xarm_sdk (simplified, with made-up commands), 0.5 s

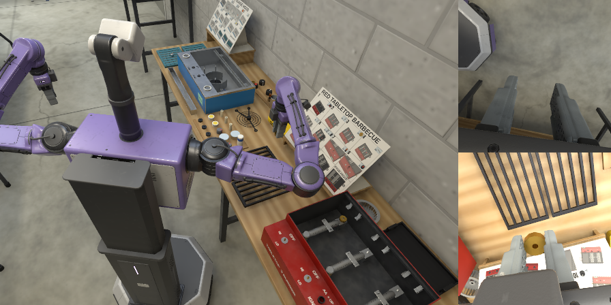R 327 -466 283, 0 0 -100, 91 40 0, 24. L 339 459 317, 1 0 -100, 82 58 0, 40. Base. Camera -544 -329 1052, 69 4 -73, 11 -99 5
right.set_servo_cartesian([327.5, -465.5, 283.4, 179.8, 0.3, 113.8])
right.set_gripper_position(221)
left.set_servo_cartesian([339.2, 458.9, 317.0, 179.8, 0.3, 125.1])
left.set_gripper_position(362)
base.move(0.0, 0.0, 0.0)

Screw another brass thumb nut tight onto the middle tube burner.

right.set_servo_cartesian([331.3, -464.0, 283.7, 180.0, 0.3, 113.8])
right.set_gripper_position(189)
left.set_servo_cartesian([340.1, 460.4, 315.6, 179.9, 0.3, 125.1])
base.move(-24.3, 0.7, -3.6)
